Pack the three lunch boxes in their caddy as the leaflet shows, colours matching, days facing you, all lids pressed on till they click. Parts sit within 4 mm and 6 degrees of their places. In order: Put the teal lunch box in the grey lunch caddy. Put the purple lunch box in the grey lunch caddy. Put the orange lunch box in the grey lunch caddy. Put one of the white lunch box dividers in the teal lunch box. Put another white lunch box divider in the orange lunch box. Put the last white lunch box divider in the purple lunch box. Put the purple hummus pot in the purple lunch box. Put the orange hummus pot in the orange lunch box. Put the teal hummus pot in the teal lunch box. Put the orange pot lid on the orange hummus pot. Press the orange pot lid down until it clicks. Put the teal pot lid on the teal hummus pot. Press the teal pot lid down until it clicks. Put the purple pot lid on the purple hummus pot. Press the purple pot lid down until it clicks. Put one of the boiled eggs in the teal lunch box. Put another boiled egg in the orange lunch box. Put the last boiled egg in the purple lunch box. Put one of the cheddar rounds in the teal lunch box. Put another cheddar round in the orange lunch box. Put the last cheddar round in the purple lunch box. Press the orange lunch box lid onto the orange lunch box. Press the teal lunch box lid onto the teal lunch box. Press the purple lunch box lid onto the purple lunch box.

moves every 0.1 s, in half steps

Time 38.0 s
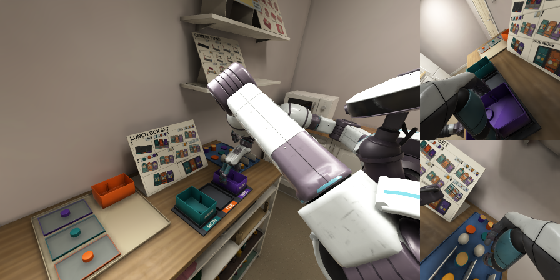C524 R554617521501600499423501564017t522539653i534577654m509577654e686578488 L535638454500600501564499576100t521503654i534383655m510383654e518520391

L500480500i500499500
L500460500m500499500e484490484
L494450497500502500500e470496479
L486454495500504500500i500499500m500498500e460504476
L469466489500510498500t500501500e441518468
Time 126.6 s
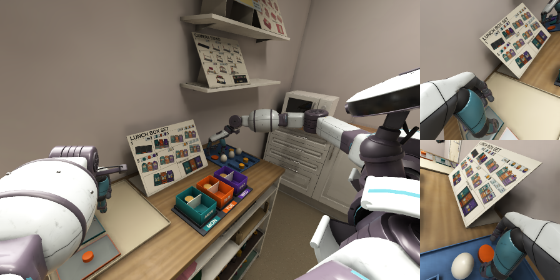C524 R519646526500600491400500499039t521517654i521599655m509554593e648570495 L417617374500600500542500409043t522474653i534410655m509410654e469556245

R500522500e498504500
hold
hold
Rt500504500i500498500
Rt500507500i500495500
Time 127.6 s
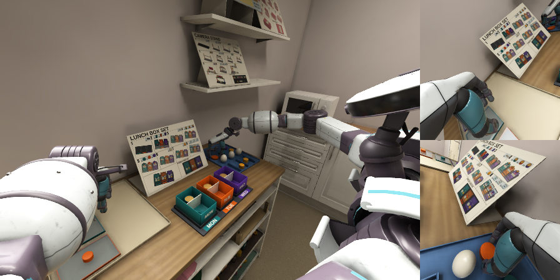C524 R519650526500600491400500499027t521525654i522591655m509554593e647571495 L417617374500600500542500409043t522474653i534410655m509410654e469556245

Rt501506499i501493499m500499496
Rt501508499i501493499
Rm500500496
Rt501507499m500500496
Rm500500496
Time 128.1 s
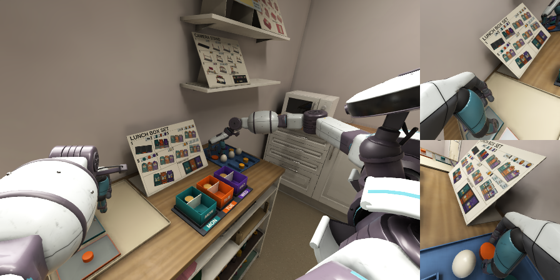C524 R519650526500600491400499499026t521525653i522589655m509554587e647571495 L417617374500600500542500409043t522474653i534410655m509410654e469556245

Rm500500496
R500496500
R500472500m500501497
R498444498
R497428490e506462501
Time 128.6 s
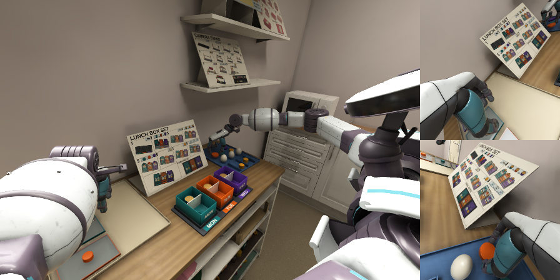C524 R518642526499600491400499500026t521525653i522589655m509555582e648569495 L417617374500600500542500409043t522474653i534410655m509410654e469556245

R496428477500498500500
R493442455500494500500
R491460433500492498500
R486468406500488498500
R484470386498486500500e506478499
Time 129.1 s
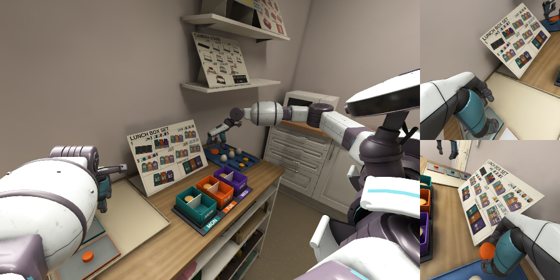C524 R516629508501600492400500492026t521525653i522589655m509555581e651561495 L417617374500600500542500409043t522474653i534410655m509410654e469556245

R481474375498486500500e502476498
R481478373500486500500e490478499
R481486371498486500500e488478499
R481492371498486500500
R481498371498486500500
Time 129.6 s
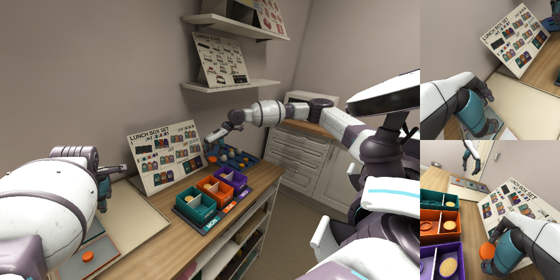C524 R512625474501600492402500480026t521525653i522589655m509555581e648555494 L417617374500600500542500409043t522474653i534410655m509410654e469556245

R481504371498484500500e464488500
R483508376498486500500 Le500500500
R482510381498486500500e456494497
R483502398498488502500e458502498
R492518419498490500500e464508498
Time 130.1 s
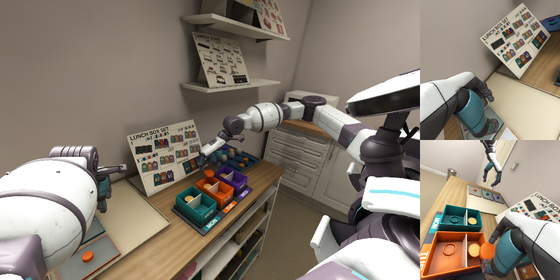C524 R508627443502600492405500468026t521525653i522589655m509555581e637553494 L417618374500600500542500409043t522474653i534410655m509410654e469556245

R492520447e470502497
R495530467498496500500
R500544484498498500500
R500548496
R500528502
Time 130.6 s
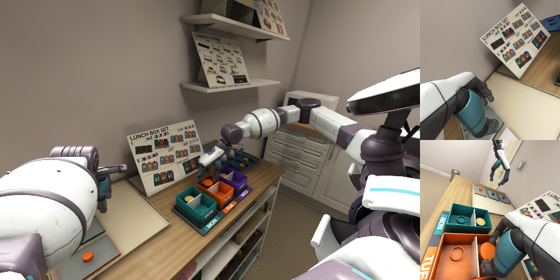C524 R507636437503600492406500466026t521525653i522589655m509555581e632556493 L417617374500600500542500409043t522474653i534410655m509410654e469555245

R500510500
hold
hold
R500502498506500505500
R502504498511498509500e506490501
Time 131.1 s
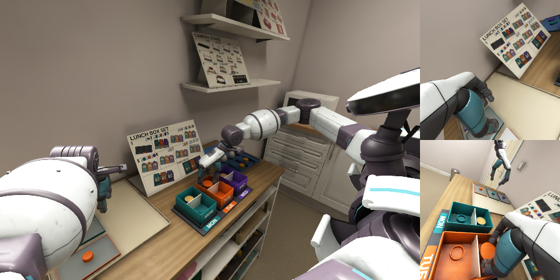C524 R507637437500600494406498466026t521525653i522589655m509555581e632557493 L417617374500600500542500409043t522474653i534410655m509410654e469555245

R502506498509498507500
R502506500
R498502500
R500506500
R500506500
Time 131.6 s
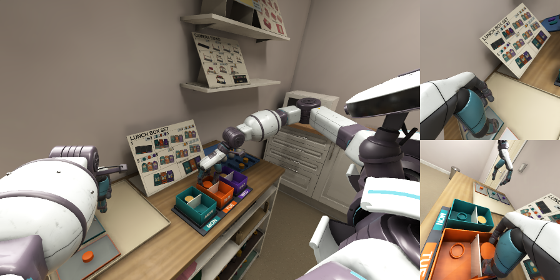C524 R507639437498600497406497465026t521525653i522589655m509555581e632556494 L417617374500600500542500409043t522474653i534410655m509410654e469556245

R500504500t502507499i500493499m500501499
hold
R500502500
hold
hold
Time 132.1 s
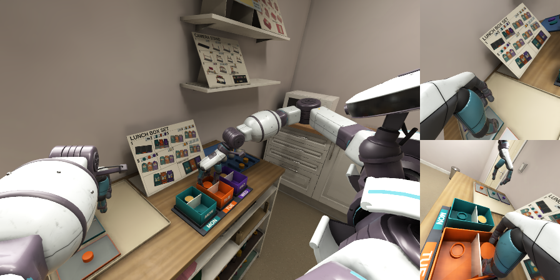C524 R507639437498600497406497465027t523525653i522589655m509556581e632556494 L417617374500600500542500409043t522474653i534410655m509410654e469556245

hold
Rt500503500i500497500
R500498500t500499500i500499500
Ri500501500
hold
Rt500499500i500501500
Ri500502500
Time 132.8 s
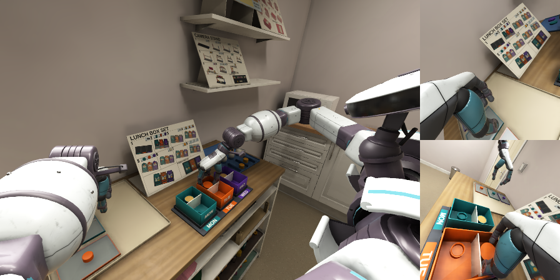C524 R508639437498600497406497465029t522523653i522590655m509556581e633556494 L417617374500600500542500409043t522474653i534410655m509410654e469556245

Rt500495500i499506500m500500501
R498498500t500493500i499510499m500499506
R498496500t499494500i499510499m500499509
Rt499498500i499506500
R500498500i500505500m500500504
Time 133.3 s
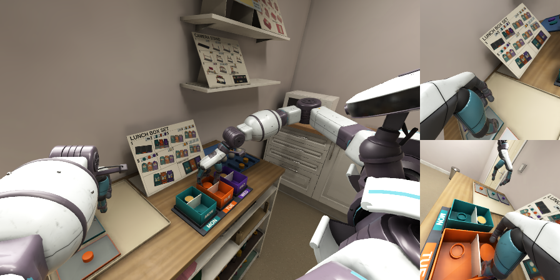C524 R508638437498600497406497465033t522520653i521594654m509554589e633556494 L417617374500600500542500409043t522474653i534410655m509410654e469556245

R498494500t499503500i500501500m500500504
R498488502502500496500t500507500i501495500m500500501
R498482502505500494500t500508499i500494499m500500496
R498486502t500506499i500494499m500500496
Rt500505500i500496500m500500496
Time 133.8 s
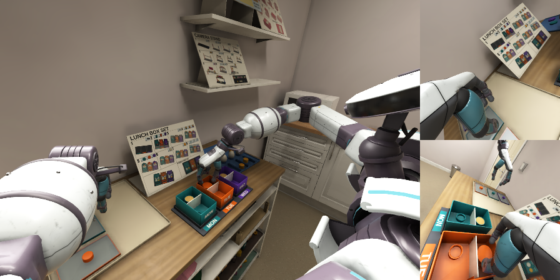C524 R507635437500600499406500465023t522528653i522588654m509554588e632554493 L417617374500600500542500409043t522474653i534410655m509410654e469556245

Rt500498501i500502501m500500505
Rt500500501i500500501
Rt500504500i501496500
Rt500508500i501491500
Rt500510500i501489501
